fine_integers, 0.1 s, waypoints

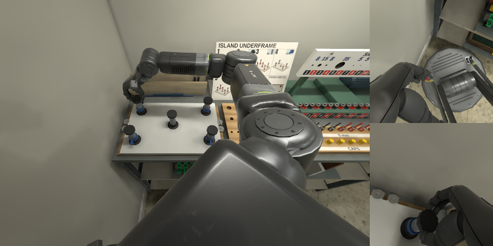R 539 -241 946, 0 0 -100, 89 46 0, 38, tips 15 20 124, 24 73 125, 6 73 125, -10 40 60, -21 40 54. L 101 145 789, -61 -35 -71, -75 -2 66, 96, tips 15 12 123, 21 -106 124, 4 -106 125, -13 -107 122, -28 -104 102. Base. Head -46 54. Camera 47 -54 1418, 40 -42 -81, -72 -69 1
53882,-24131,94574,16355,26821,-7,3761,1496,2002,12405,2429,7263,12514,618,7263,12499,-978,4018,5977,-2125,3980,5439,10077,14488,78920,18161,-15460,-3250,9600,1505,1201,12308,2108,-10566,12423,399,-10620,12530,-1253,-10690,12154,-2813,-10437,10222,0,0,0,-8031,9419

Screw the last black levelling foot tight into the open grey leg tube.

53956,-24237,94515,25722,18041,45,2373,1647,3729,11998,2295,6278,12315,596,6287,12208,-979,4120,5700,-2118,4080,5265,10068,14487,78926,18129,-15529,-3150,9600,1505,1201,12308,2108,-10566,12424,399,-10619,12530,-1253,-10690,12154,-2813,-10437,10222,-36,39,-2,-8007,9393
